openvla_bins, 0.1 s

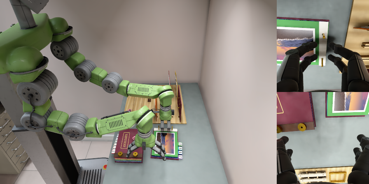R 39 308 950, 7 82 57, 99 2 -15, 126, tips 18 -88 138, 18 88 138, -18 88 138, -18 -88 138. L 164 211 1171, 9 81 58, 11 -59 80, 27, tips 18 22 147, 18 -22 146, -18 -21 146, -18 21 147. Base. Camera 904, -7 -82 -57

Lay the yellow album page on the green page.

135 121 137 128 128 128 255 128 128 128 128 128 128 128 128 128 128 128 128 128 119 126 128 132 131 55 128 128 128 128 128 128 128 128 128 128 128 128 128 128 128
